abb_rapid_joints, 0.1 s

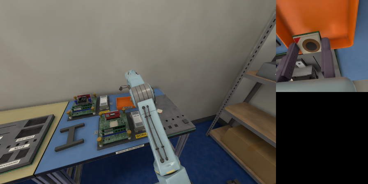R joints -8 49 -17 56 -14 91 61, 710 13 39, 0 0 -100, 100 -7 0, 41. Torso joints 387. Camera 26 160 528, 82 -23 -53, -28 -96 0
MoveAbsJ [-8.5,48.7,-16.8,56.3,-14.3,91.3,60.9], vmax, fine, tool0;
g_MoveTo 41.0;
Set_torso [387.1];

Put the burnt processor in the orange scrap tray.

MoveAbsJ [-8.4,49.1,-16.7,56.6,-13.9,90.5,61.2], vmax, fine, tool0;
g_MoveTo 35.4;
